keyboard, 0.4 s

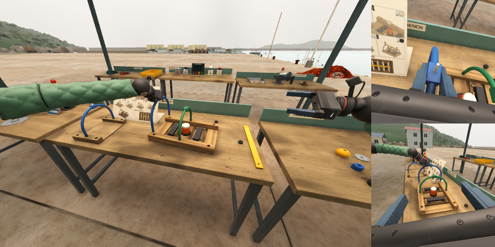R 415 181 463, -86 7 51, 47 -26 84, 110. L -170 283 785, 25 56 79, 95 0 -31, 23. Base. Head -4 31. Camera 534, 0 52 85, 100 0 0

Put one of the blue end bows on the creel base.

L> d1 f2 x22
